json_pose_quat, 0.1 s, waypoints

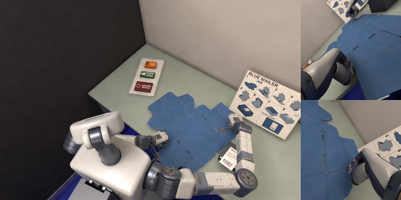R 643 -369 13, 13 6 -99, 89 44 14, 0, tips 21 44 80, 19 38 120, 6 44 74, -10 40 66, -22 39 60. L 369 -47 10, 12 -6 -99, -88 46 -14, 0, tips 21 -44 80, 19 -38 119, 6 -43 75, -10 -40 66, -22 -39 60. Base. Camera -153 -382 1352, 48 34 -81, 43 -89 -12
{"right": {"position": [0.643, -0.369, 0.013], "rotation": [0.041, 0.527, 0.847, 0.059], "gripper": 0.000, "thumb": [0.021, 0.044, 0.080], "index": [0.019, 0.038, 0.120], "middle": [0.006, 0.044, 0.074], "ring": [-0.010, 0.040, 0.066], "little": [-0.022, 0.039, 0.060]}, "left": {"position": [0.369, -0.047, 0.010], "rotation": [0.037, -0.515, 0.854, -0.060], "gripper": 0.000, "thumb": [0.021, -0.044, 0.080], "index": [0.019, -0.038, 0.119], "middle": [0.006, -0.043, 0.075], "ring": [-0.010, -0.040, 0.066], "little": [-0.022, -0.039, 0.060]}, "base": [0.000, 0.000, 0.000]}

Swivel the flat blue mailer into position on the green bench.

{"right": {"position": [0.644, -0.366, 0.009], "rotation": [0.036, 0.524, 0.849, 0.058], "thumb": [0.022, 0.045, 0.081], "index": [0.018, 0.044, 0.123], "middle": [0.006, 0.044, 0.075], "little": [-0.022, 0.038, 0.060]}, "left": {"position": [0.366, -0.051, 0.007], "rotation": [0.037, -0.513, 0.856, -0.056], "index": [0.018, -0.044, 0.123], "ring": [-0.010, -0.040, 0.067], "little": [-0.022, -0.039, 0.061]}, "base": [0.000, 0.000, 0.001]}
